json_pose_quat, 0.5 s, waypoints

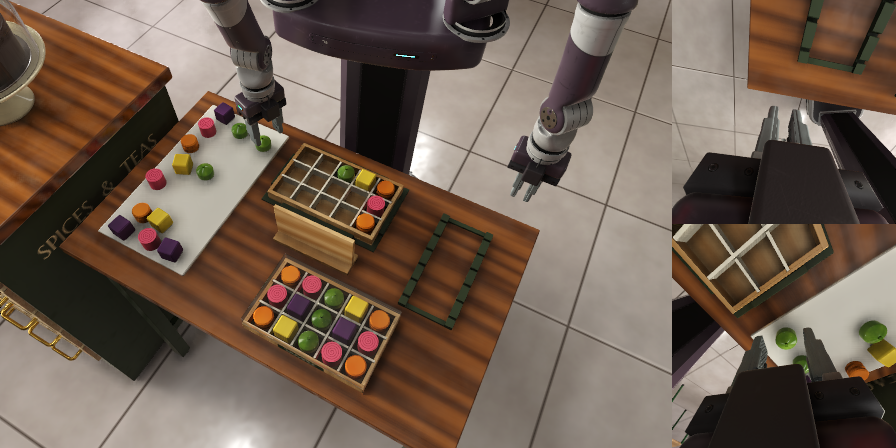R 246 -209 91, 0 1 -100, 80 -60 -1, 50. L 291 353 113, 1 0 -100, -26 -97 0, 16. Base. Camera 952 122 939, -51 -12 -85, -24 97 0
{"right": {"position": [0.246, -0.209, 0.091], "rotation": [0.005, -0.895, -0.446, -0.002], "gripper": 0.050}, "left": {"position": [0.291, 0.353, 0.113], "rotation": [0.001, -0.992, 0.130, -0.003], "gripper": 0.016}, "base": [0.000, 0.000, 0.000]}

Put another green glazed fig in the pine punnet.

{"right": {"position": [0.226, -0.233, 0.067], "rotation": [0.001, -0.905, -0.426, 0.002]}}
